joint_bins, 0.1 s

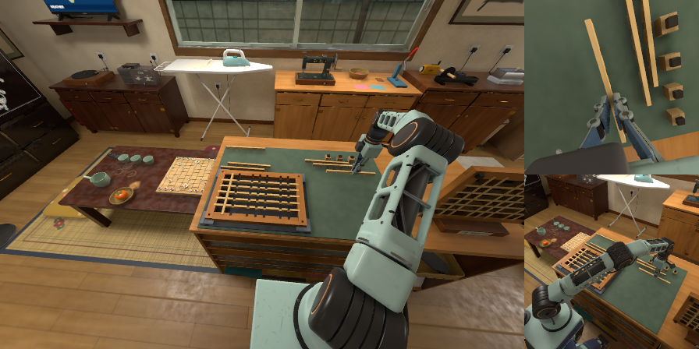R joints 32 64 19 53 -19 65 -105, 639 -269 65, 0 0 -100, 100 0 0, 9. Torso joints 340. Base. Head 5 48. Camera -1 142 695, 67 6 -74, 9 -100 0

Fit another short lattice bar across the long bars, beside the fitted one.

127 120 128 138 129 126 135 0 128 128 128 128 128 128
